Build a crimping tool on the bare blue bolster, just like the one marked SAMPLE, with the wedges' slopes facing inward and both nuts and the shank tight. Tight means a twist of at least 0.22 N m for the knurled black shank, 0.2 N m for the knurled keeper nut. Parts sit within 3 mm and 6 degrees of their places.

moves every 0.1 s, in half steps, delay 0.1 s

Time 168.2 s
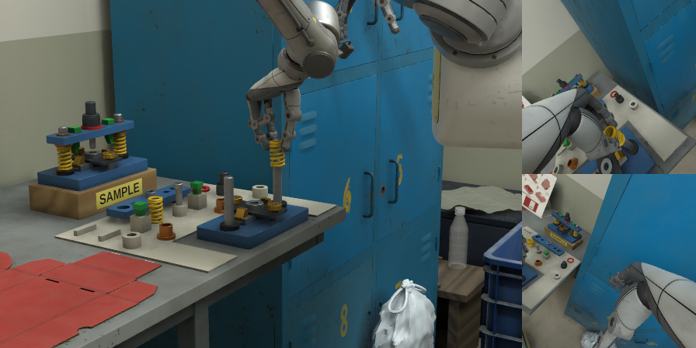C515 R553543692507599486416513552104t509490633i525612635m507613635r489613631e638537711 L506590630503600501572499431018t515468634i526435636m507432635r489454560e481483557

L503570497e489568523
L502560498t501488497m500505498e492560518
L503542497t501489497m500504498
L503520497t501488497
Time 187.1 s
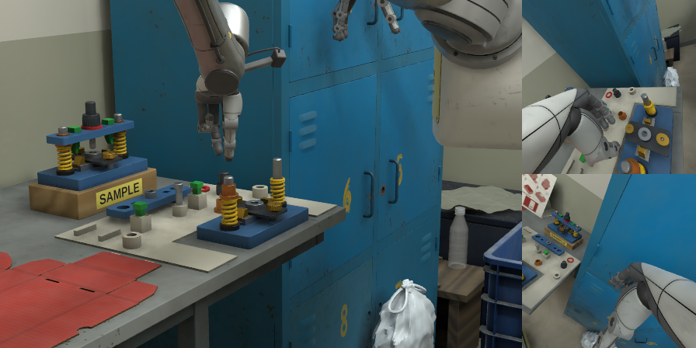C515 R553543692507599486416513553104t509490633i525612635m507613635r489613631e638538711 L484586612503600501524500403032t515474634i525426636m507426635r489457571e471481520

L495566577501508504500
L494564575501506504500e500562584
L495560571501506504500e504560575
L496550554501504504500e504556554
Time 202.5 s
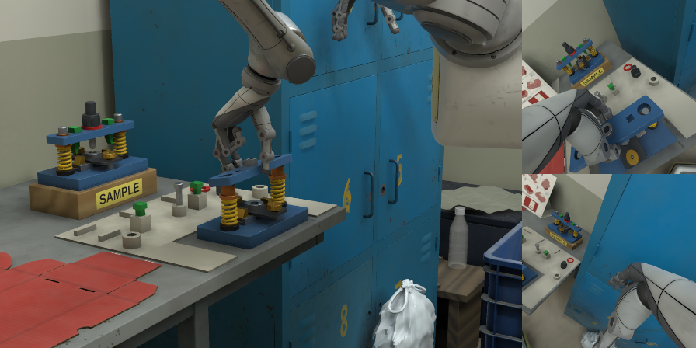C515 R553543692507599486416513552104t509490633i525612635m507613635r489613631e638537711 L495594614518598490582479447042t514479634i527421636m507420636r489453560e473487541

L505494495t501471492
L505494495t501471492
Lt501471492
L503496495503500505500t501471492
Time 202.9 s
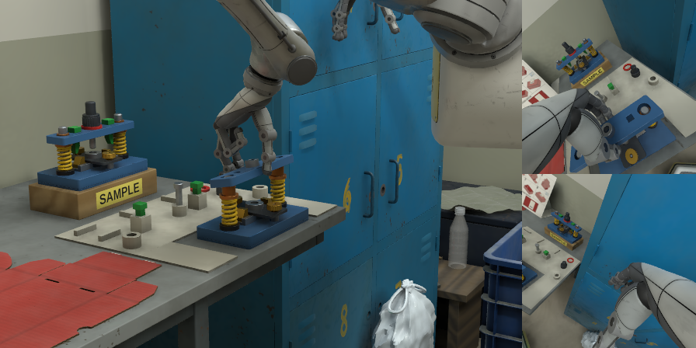C515 R553543692507599486416513552104t509490633i525612635m507613635r489613631e638537711 L496594614518598490582479447042t514479634i527421636m507420636r489453560e473488541

L505496495507500511500t501471492e499510504
L505496495509500514500t501471492
L505498495512500516500t501471492e497518505
L505498497511500514500t501471492
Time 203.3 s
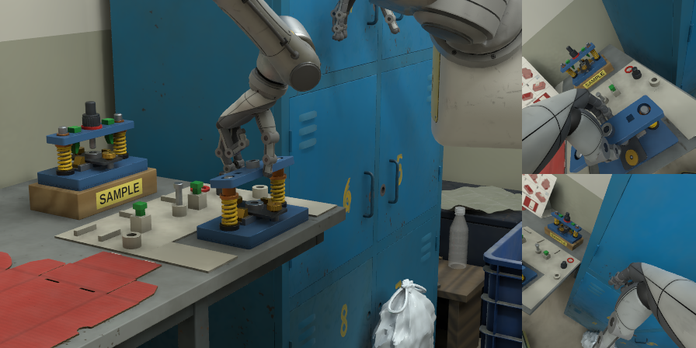C515 R553543692507599486416513552104t509490633i525612635m507613635r489613631e638537711 L496595614511599494583487446042t514479634i527421636m507420636r489453560e472490541

L503498497509500512500t501471492
Lt501471492
Lt501471492
Lt501471492
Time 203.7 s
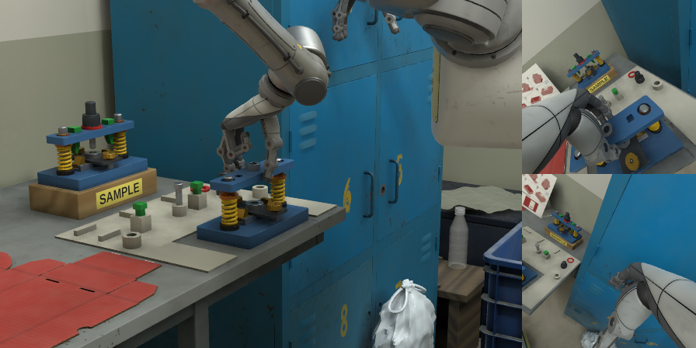C515 R553543692507599486416513552104t509490633i525612635m507613635r489613631e638537711 L496596614503600500584498446042t514479634i527421636m507420636r489453560e471494542

Lt501471492
Lt501471492
Lt501471492
Lt501471492
Lt501471492
L503494497t501471492
L503502497t501471492
L502510498t501471492
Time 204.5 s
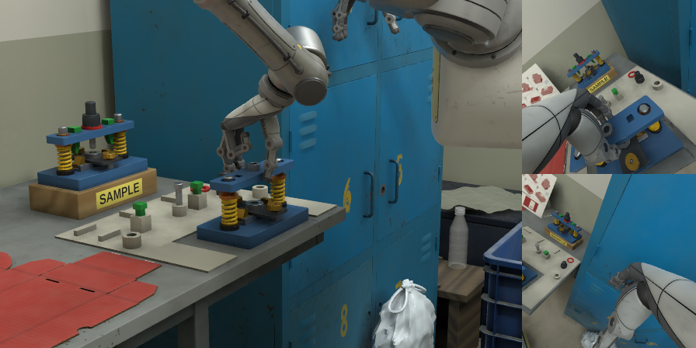C515 R553543692507599486416513552104t509490633i525612635m507613635r489613631e638537711 L496596614503600500584498446042t514479634i527421636m507420636r489453560e471494542

L502506498t501471492
L502498498t501471492
Lt501471492
Lt501471492
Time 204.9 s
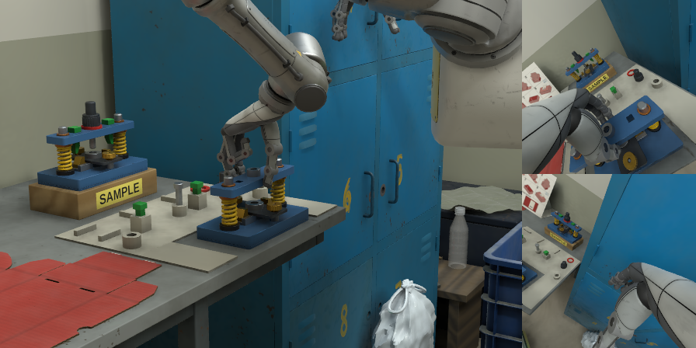C515 R553543692507599486416514552104t509490633i525612635m507613635r489613631e638537711 L496598614503600500584498446042t514479634i527421636m507420636r489453560e471496542

L502498498t500478495i498511498m499511497
Lt500492499i499504499m500504499
L502498498500500502500t500501500i500499500m500499500
Le504496507
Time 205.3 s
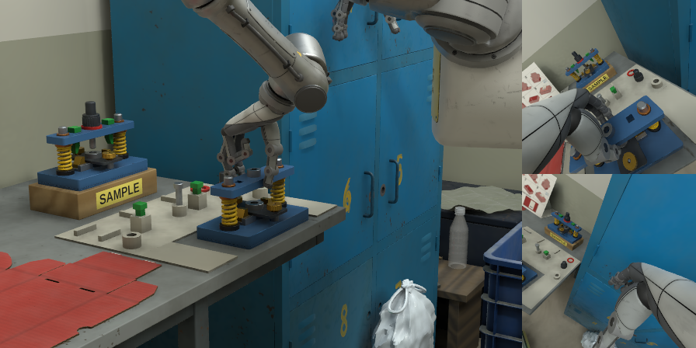C515 R553543692507599486416513552104t509490633i525612635m507613635r489613631e638537711 L496598614502600500584498445044t513480635i526420636m507420636r489453560e471496542

Li500499500m500499500
L502488498t500500499i500499500m500499500
L502478498t500502500i500497500m500497500
L501474496t499505500i500494500m500494500r500501503
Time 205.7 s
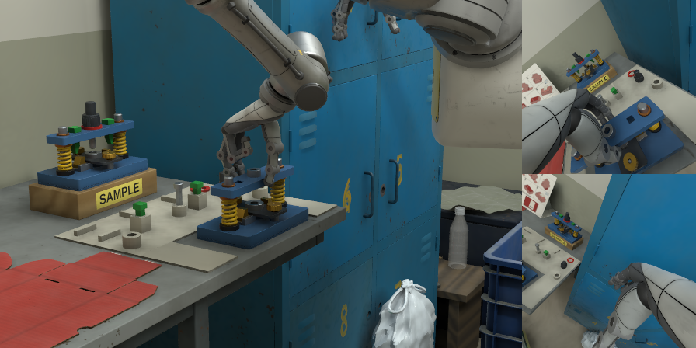C515 R553543692507599486416513552104t509490633i525612635m507613635r489613631e638537711 L496596614502600500584499445048t513482634i526418636m507418636r489453560e471494543

L502476498t499505500r500503507
L503484497t500502500m500498500r500503507
Li499499500r500502506
L502498498t500499500i499500500r500501504
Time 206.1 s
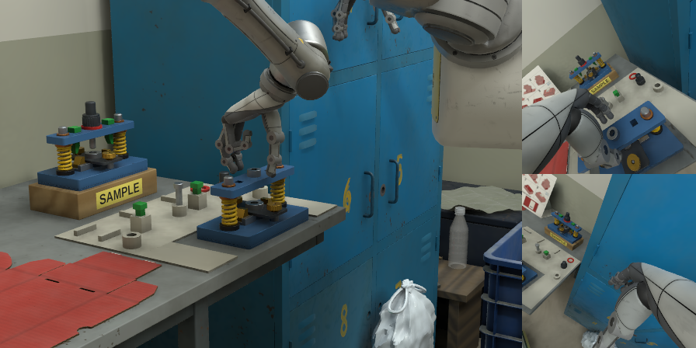C515 R553543692507599486416513552104t509490633i525612635m507613635r489613631e638537711 L496593614502600500584499446057t513486634i526413636m507413636r489456568e472492542

hold
Lr500500502
Lt499502500i499496500m499505498
Lt498510501i496488501m498523486
Lt497518500i494480500m498536466
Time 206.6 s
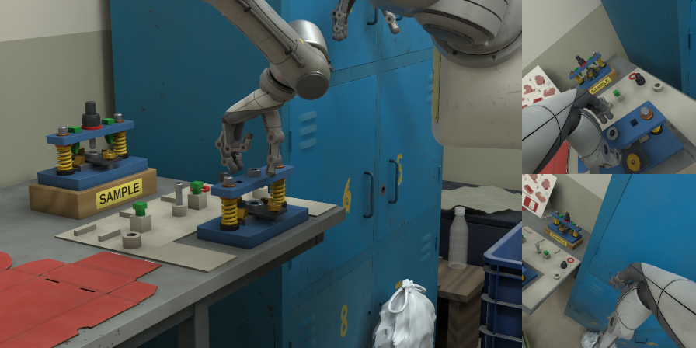C515 R553543692507599486416513552104t509490633i525612635m507613635r489613631e638537711 L496593614502600500584499446056t513486634i525412636m507415635r489457571e472492542

Lt497519499i494482498m500531457
Lt498514498i495488497m501515466
Lm501504483
Lm501502493
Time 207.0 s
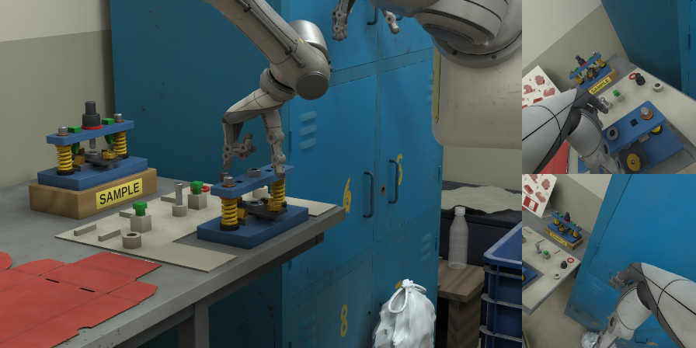C515 R553543692507599486416513552104t509490633i525612635m507613635r489613631e638537711 L496593614502600500584499446069t509507634i518390635m506453590r489457571e472492542

Lm500500495
Lt500501500m500499496
hold
hold
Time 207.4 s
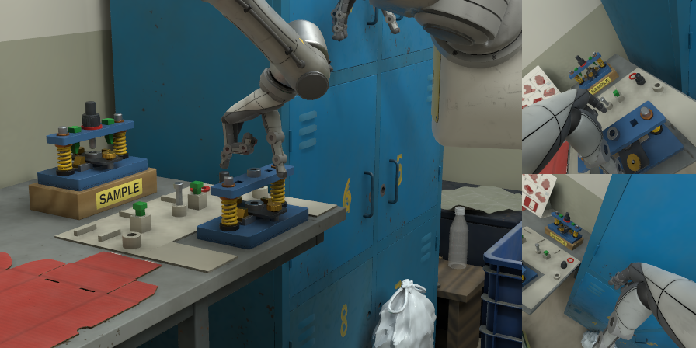C515 R553543692507599486416513552104t509490633i525612635m507613635r489613631e638537711 L496593614502600500584499446074t509510633i517388634m506453581r489457571e472492542

L498482500t501494501i500509502
L495466505t501490501i499513502e507466494
L489464513t502489500i500514501e510464498
L482472520t502490500i500511500e509474502
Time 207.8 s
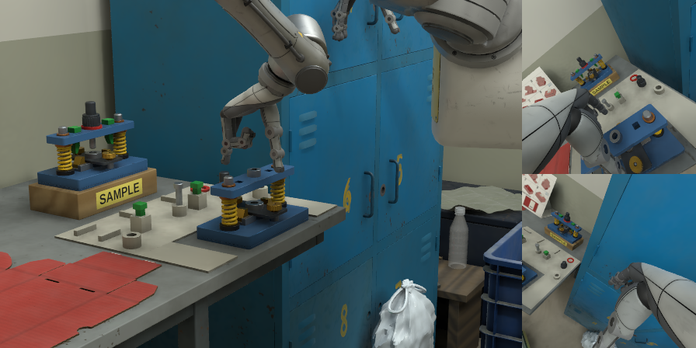C515 R553543692507599486416513552104t509490633i525612635m507613635r489613631e638537711 L495590615502600500584498445064t510504634i516396636m506453581r489457571e473488541

L477486526t502491500i500510500e506488507
L473494526t502490500i500510500e504498509
L474498528500502502500t502489500i500511500e503502512
L474500528t502489500i500511500e503504514
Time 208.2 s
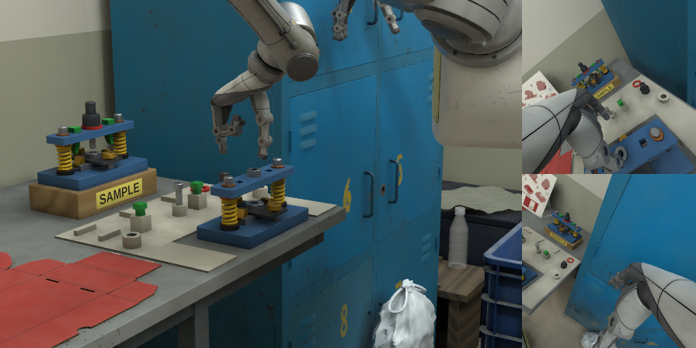C515 R553543692507599486416513552104t509490633i525612635m507613635r489613631e638537711 L490587621502600500584498445041t512490634i516412636m506453581r489457571e474485543

L474500528t502490500i500511500e503506516
L474502530t502492500i500505500e502508516
L474502530t501493500i500506500e502510516
L474502528t501496500i500501499e504508518
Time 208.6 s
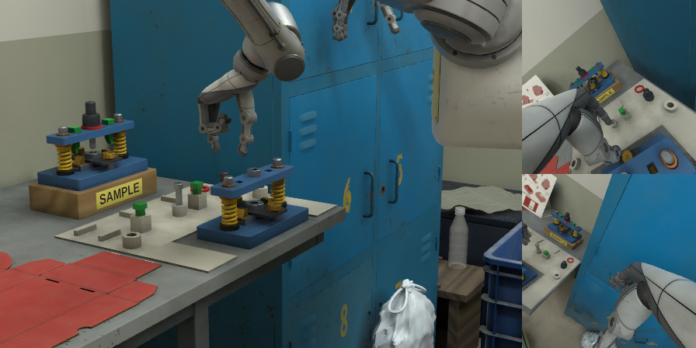C515 R553543692507599486416513552104t509490633i525612635m507613635r489613631e638537711 L484587628501600500583498445024t514478634i517423636m507453581r489457571e475486546

L474500528t500496499i501510498m500500499r500500499
L474500528t500501500i500502500r501500500
L474504528500502502500t500498501i499500501
L474510530t500496500i500502500
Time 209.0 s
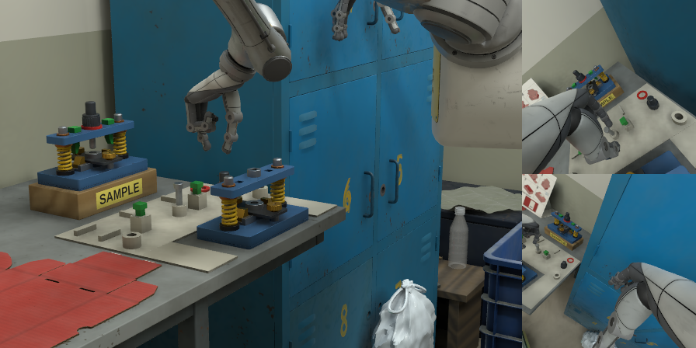C515 R553543692507599486416513552104t509490633i525612635m507613635r489613631e638537711 L477588635501600499583499445018t514475634i517429635m507453580r490457571e476488549

L474516530t502483496i502515495m500500497r500500497
L475522526502500502500t500499500i499499500m500500501r499500500
L480532521
L484540518e501540524
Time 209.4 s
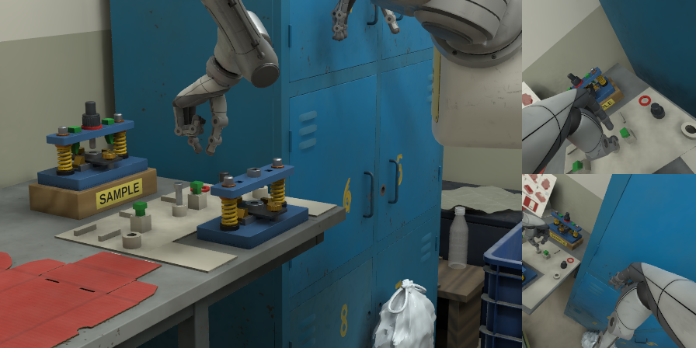C515 R553543692507599486416513552104t509490633i525612635m507613635r489613631e638537711 L472593642501600499583499444008t516467633i517433634m507453579r489457570e476494554

L490546510e501542522
L495544505i500499500e500540516
L500526500e497530507
L500508498e498514502
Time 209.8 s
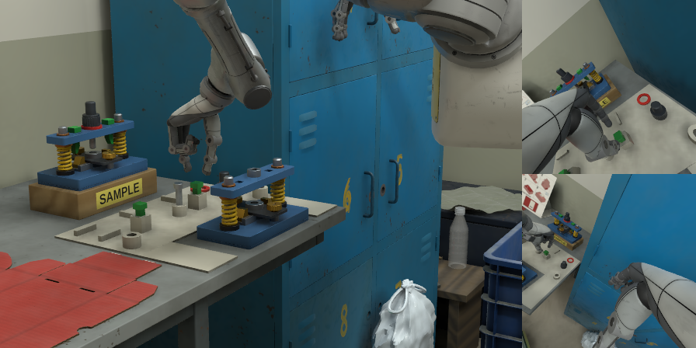C515 R553543692507599486416513552104t509490633i525612635m507613635r489613631e638537711 L469602644501600500583499444016t515472634i516427635m507453581r489457571e476501557

L501500496500500502500
hold
hold
hold
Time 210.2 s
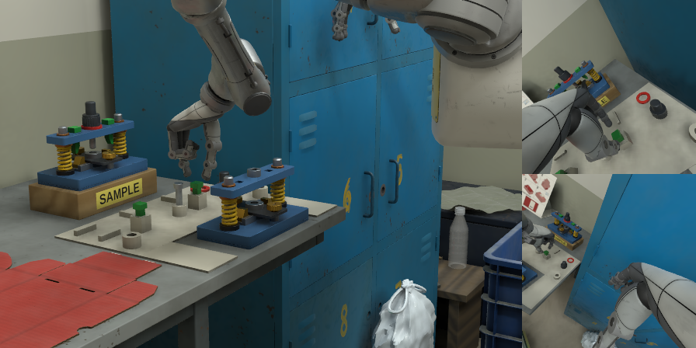C515 R553543692507599486416513552104t509490633i525612635m507613635r489613631e638537711 L469603644500600500583500444016t515472634i516427635m507453581r489457571e476502557

hold
L502510498
L502520498500498500500
L500524498
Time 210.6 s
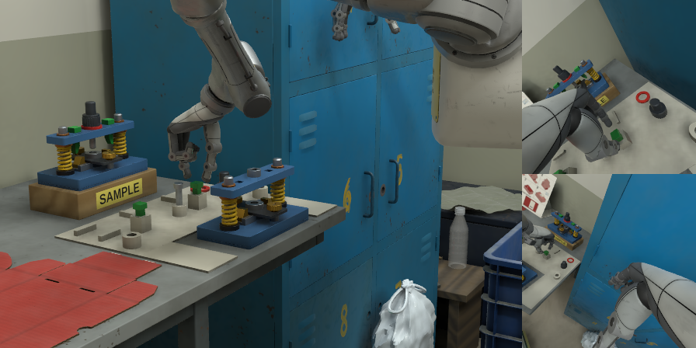C515 R553543692507599486416513552104t509490633i525612635m507613635r489613631e638537711 L469604644500600500583500444016t515472634i516427635m507453581r489457571e476503557

L500520498
L503512497
hold
hold
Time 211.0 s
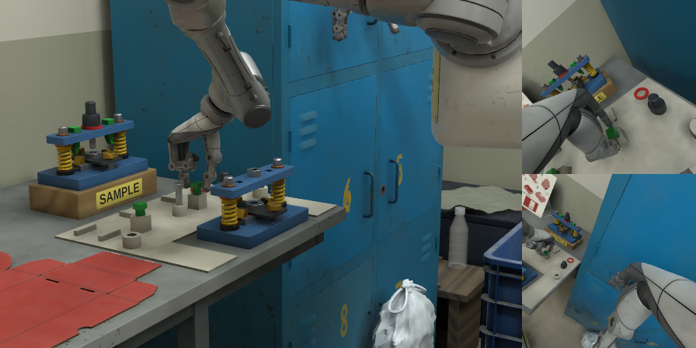C515 R553543692507599486416513552104t509490633i525612635m507613635r489613631e638537711 L469608644500600500583500445016t515472634i516427635m507453581r489457571e475507557

Lt500498500i500502500
Lt501495500i500505500
Lt501495500
Lt501495500i500505500
Lt501496500i501505500
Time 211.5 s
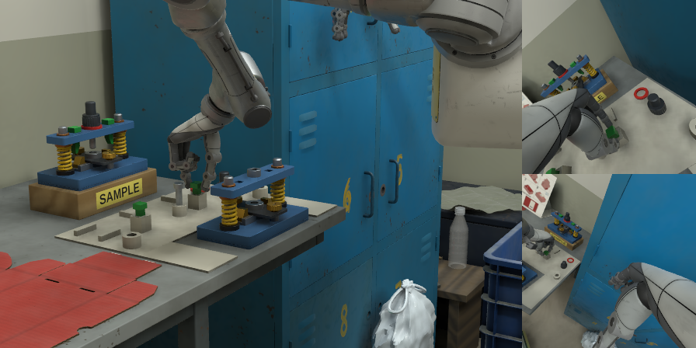C515 R553543692507599486416513552104t509490633i525612635m507613635r489613631e638537711 L469608644500600500583500445009t516467634i517432635m507453581r489457571e475507557

Lt501496500i501505500
Lt500499500i500502500
Lt500494498i500506498m500500499r500500499
Lt501489496i501511496m500500496r500500497
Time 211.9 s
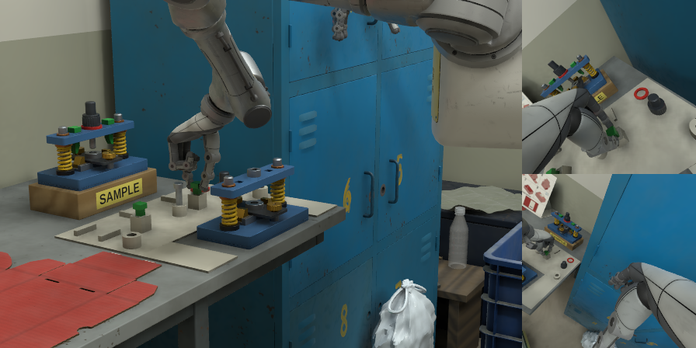C515 R553543692507599486416513552104t509490633i525612635m507613635r489613631e638537711 L469608644500600500583500445006t516465635i517434636m507453581r489457571e475507557

Lt501486495i502514495
L502496498t501487496m500500496r500500497
L502490498t501486496i502514495m500500497r500500497
L502484498t501486496m500500497r500500497
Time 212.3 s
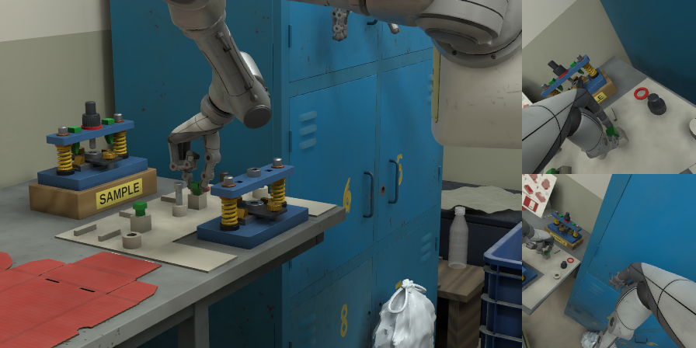C515 R553543692507599486416513552104t509490633i525612635m507613635r489613631e638537711 L469608644500600500583500445004t516464634i517435635m507453577r489457568e475507557

L502474498t501486496m500500497r500499497e505478503
L502466498t501486496m500500497r500499497e504472499
L502462498t501486496m500500497r500499497e504472499
L502466498t501486496m500500497r500499497e504476499
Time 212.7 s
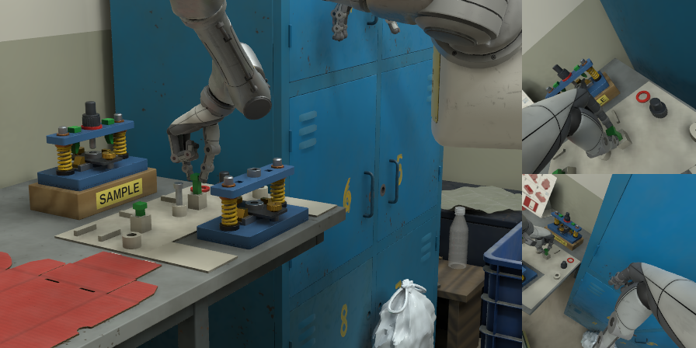C515 R553543692507599486416513552104t509490633i525612635m507613635r489613631e638537711 L469602644500600500583500445004t516464634i517435635m507453572r489456563e476501556

L502480498t501486496m500500497e505484503
Lt501486496m500499497r500499498
Lt501486496r500498499
Lt501486496
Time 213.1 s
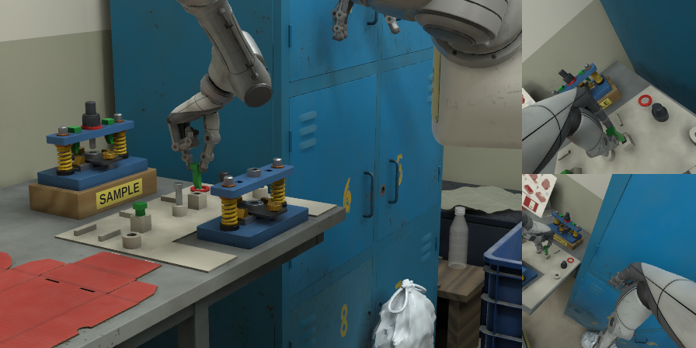C515 R553543692507599486416513552104t509490633i525612635m507613635r489613631e638537711 L469599644500600500583500445005t516464634i517435635m507452568r489454560e476499556

Lt501486496
Lt501486496
Lt501486496
Lt501486496
Lt501486496
Lt501486496
L503494495t501486496
L512480491500500498500t501486495
L527464482499500496500t501486495
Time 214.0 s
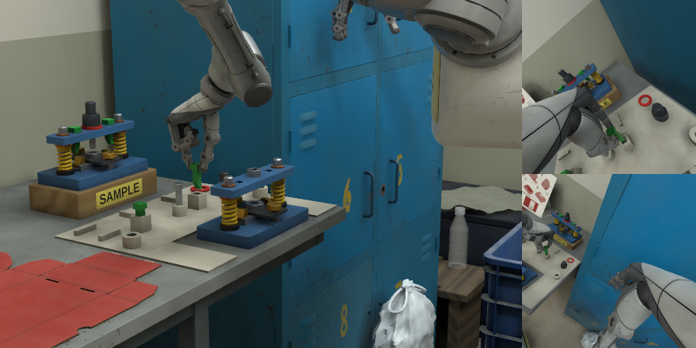C515 R553543692507599486416513552104t509490633i525612635m507613635r489613631e638537711 L470599644500600500583500445005t516464634i517435635m507452568r489453560e476497556

L550456466494500493500t501486496
L568452454492500492500t501486496e511442487
L579450450492502490500t501486496e515436486
L580448447491502488500t501486496e517436484
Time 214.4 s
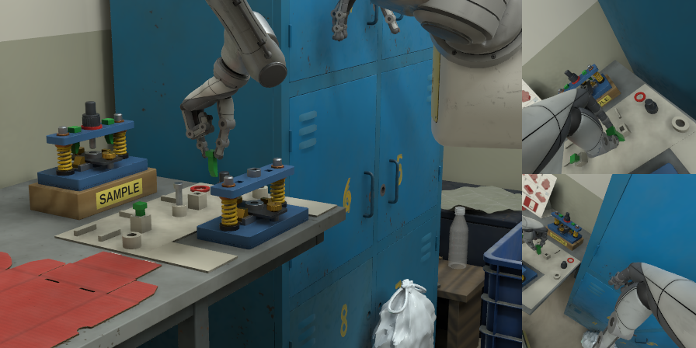C515 R553543692507599486416514552104t509490633i525612635m507613635r489613631e638537711 L479591638504600497583495445005t516464634i517435635m507452568r489453560e477489553

L580452447489500488500t501486496e517442486
L577460450489500488500t501486496e518450490
L557490463492500492500t501486496e510478500
L534516476495500495500t501486496e500506508
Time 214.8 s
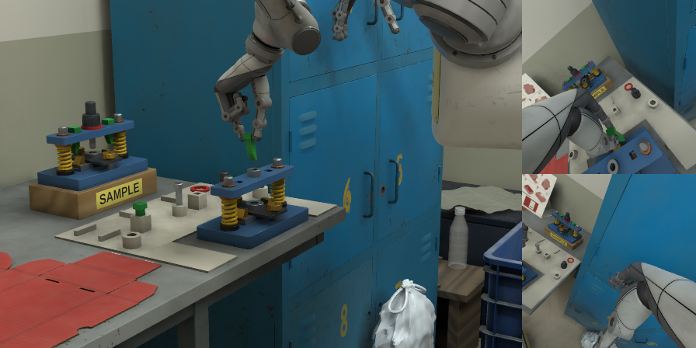C515 R553543692507599486416513552104t509490633i525612635m507613635r489613631e638537711 L498580626513599491582484445005t516464634i517435635m507452568r489453560e480477549

L516520488t501486496e498512511
Lt501486496
L503498497500500498500t501486496
Lt501486495
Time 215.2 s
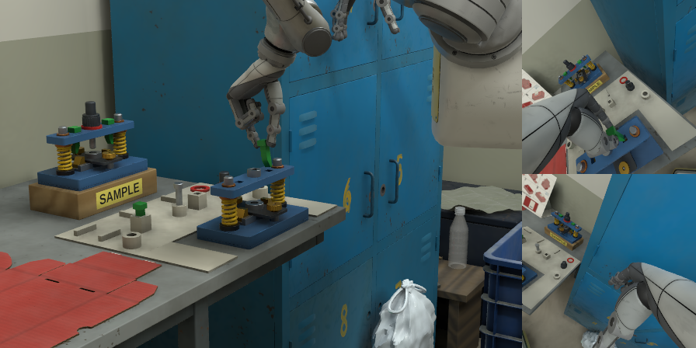C515 R553543692507599486416514552104t509490633i525612635m507613635r489613631e638537711 L500584624514598489582482445005t516464634i517435635m507452568r489453560e480478550

Lt501486495
Lt501486496
Lt501486496
Lt501486496
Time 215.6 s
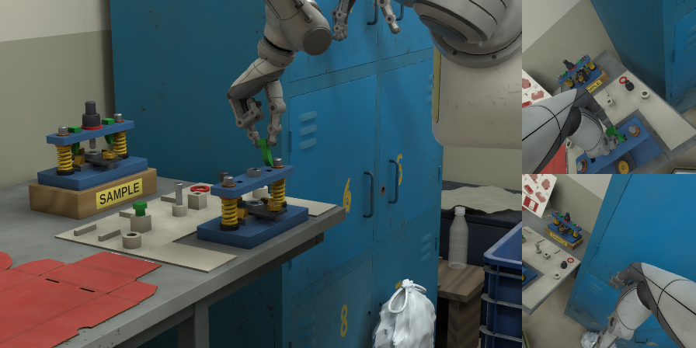C515 R553543692507599486416513552104t509490633i525612635m507613635r489613631e638537711 L501584624515598489581481445005t516464634i517435635m507452568r489453560e480478550

Lt501486496
Lt501486496
L502500498t501486496
L502502498t501486496
L502504498t500486496
L502506498t500486496
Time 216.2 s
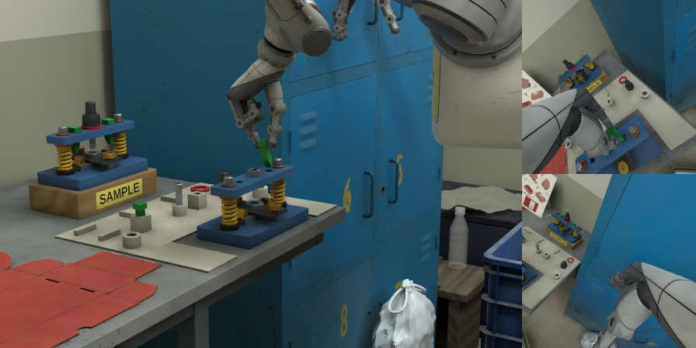C515 R553543692507599486416513552104t509490633i525612635m507613635r489613631e638537711 L501584624515598489581481445005t516464634i517435635m507452568r489453560e480478550

L502506498t500486496
L500504498t500486495
Lt500486495
L498500498t500486495
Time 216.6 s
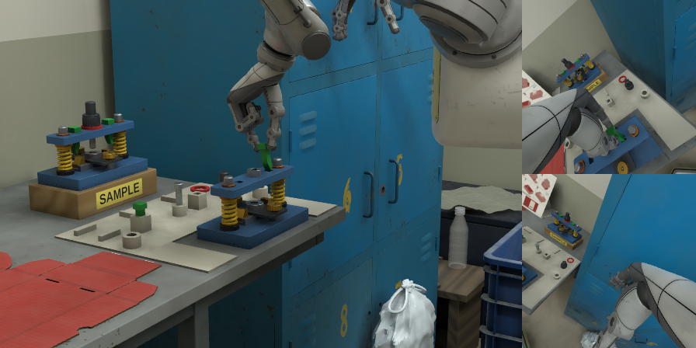C515 R553543692507599486416513552104t509490633i525612635m507613635r489613631e638537711 L500586624515598489582481445005t516464634i517435635m507452568r489453560e479480550

Lt500486496
L502500498503500503500t500486496
L505500497506500509500t500486496
L512502491510500518500t500486496
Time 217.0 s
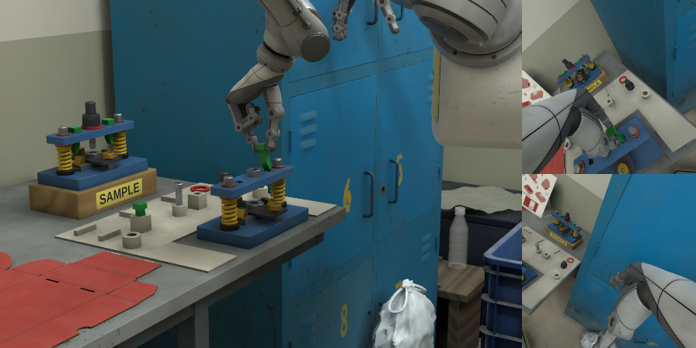C515 R553543692507599486416513552104t509490633i525612635m507613635r489613631e638537711 L500586624513599490582483445005t516464634i517435635m507452568r489453560e479480550

L517502486515500523500t500486496
L514502491512500518500t500486496
L507500494t500486496
Lt500486496
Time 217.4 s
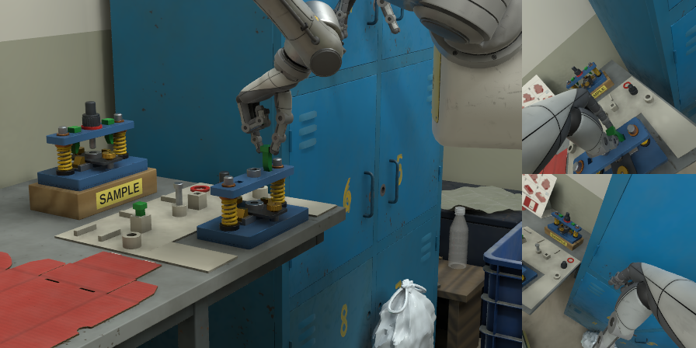C515 R553543692507599486416513552104t509490633i525612635m507613635r489613631e638537711 L502587623500600498583499444005t516464634i517435635m507452568r489453560e479483552

L502498498t500486496
L502500498t500486496
L504510499t500486496
L504522501t500486496e499520515
L502532502t500486495e498526517
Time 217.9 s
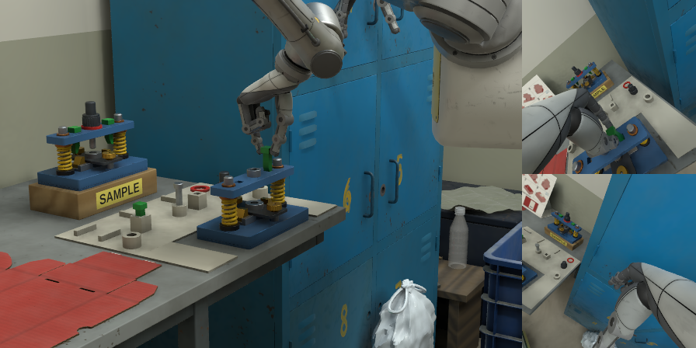C515 R553543692507599486416513552104t509490633i525612635m507613635r489613631e638537711 L502588623500600498583499444005t516464634i517435635m507452568r489453560e479485553

L502532500t500486495e497528513
L502520498t500486496e495520505
Lt500486496e498508502
Lt500486496i502513496
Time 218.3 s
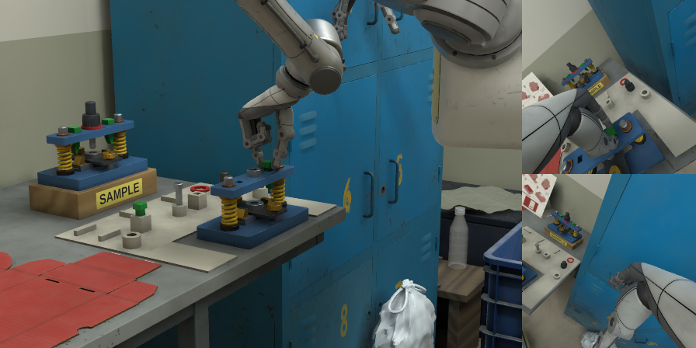C515 R553543692507599486416513552104t509490633i525612635m507613635r489613631e638537711 L502594624501600498583498444005t516464634i517436635m507452568r489453560e478489555

Lt500485496
Lt500489497i501510497
L502500498t500497499i501504499
L502502498t500501500i500500499
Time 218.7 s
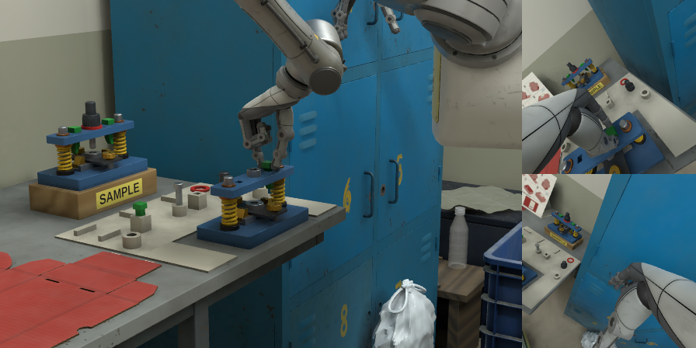C515 R553543692507599486416513552104t509490633i525612635m507613635r489613631e638537711 L502594624500600498583499444005t516464634i517435635m507452568r489453560e478489555

Li500499500
L502498498t500500499
L497478497t500501499i500498500
L487458495t500501500
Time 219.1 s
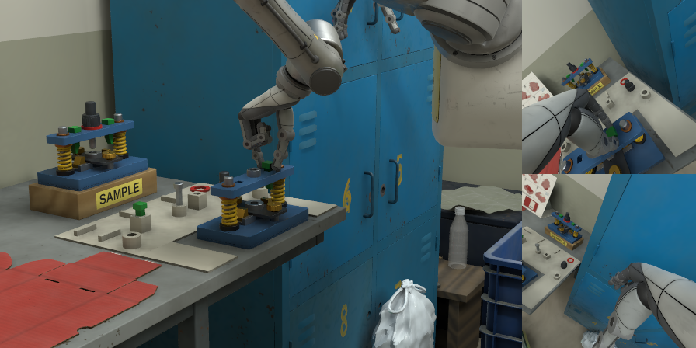C515 R553543692507599486416513552104t509490633i525612635m507613635r489613631e638537711 L502593624500600498583499444008t516467634i517434635m507452568r489453560e478488554

L458460487t499504500i499495500m500500502r500501502e495462460
L430476479502500500500t499505500i499494500m500502504r500503506e485478444
L412500474m500501508r500503507e476504438
L406522472m500500505r500502507e473522443
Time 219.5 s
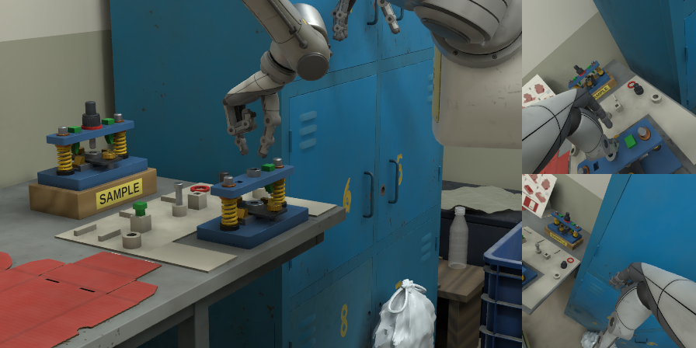C515 R553543692507599486416513552104t509490633i525612635m507613635r489613631e638537711 L491587621501600499583499444014t515471634i516428635m507453571r489455564e475484543

L404530474m500500503r500501505e474530448
L406530474502498502500m500500502e477532452
L408530473m500500502r500500502e480532455
L406528474m500500502e483532459
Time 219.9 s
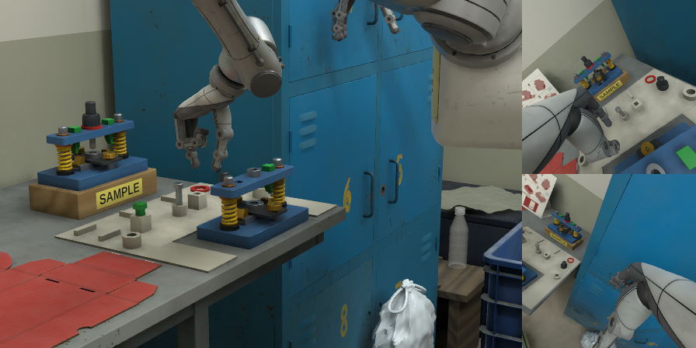C515 R553543692507599486416513552104t509490633i525612635m507613635r489613631e638538711 L473593617501600499583499445016t515472634i516427635m507453576r489457570e471488535

L408528473m500500502e485530462
L414528474502500502500m499500502e487532470
L436524481m499500502
L458520487m500500502
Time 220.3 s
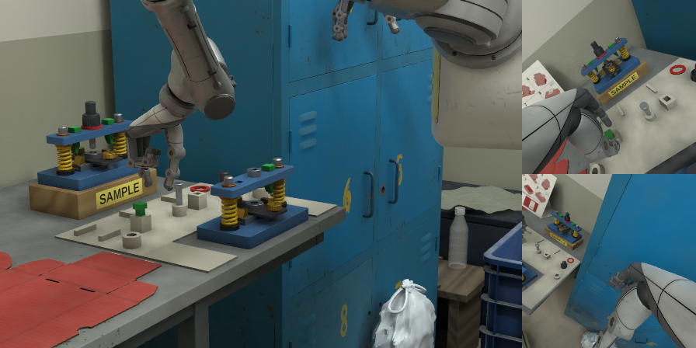C515 R553543692507599486416513552104t509490633i525612635m507613635r489613631e638538711 L453600612501600499583499445016t515472634i516427635m507453578r489457571e468494526

L482512492
L495502497
hold
hold
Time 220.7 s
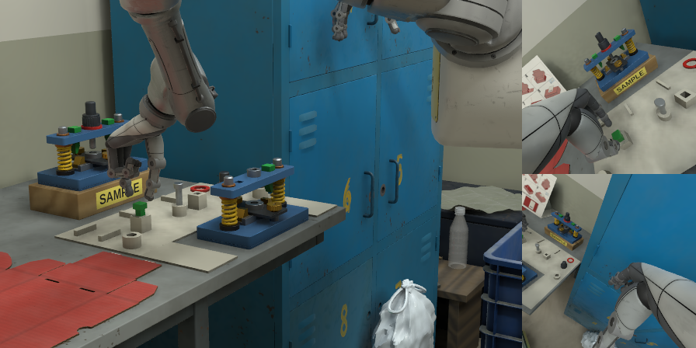C515 R553543692507599486416513552104t509490633i525612635m507613635r489613631e638538711 L447603610500600500583500445016t515472634i516427635m507454580r489457571e467498524

hold
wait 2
L503510497500498500500
L503522497
L502524498500498500500
